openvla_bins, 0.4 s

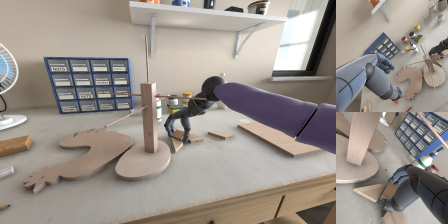R 35 82 459, -6 95 30, -77 -24 59, 42, tips 17 8 106, 26 65 107, 7 65 107. L -169 -208 140, 0 95 32, 22 32 -92, 52, tips 17 -6 106, 26 -74 107, 7 -74 107. Camera 248, 0 -95 -33

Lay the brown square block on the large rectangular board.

143 105 134 104 122 147 82 128 128 128 128 128 128 128 128 128 128 128 128 128 128 128 163 128 128 128 128 128 128 128 128 128
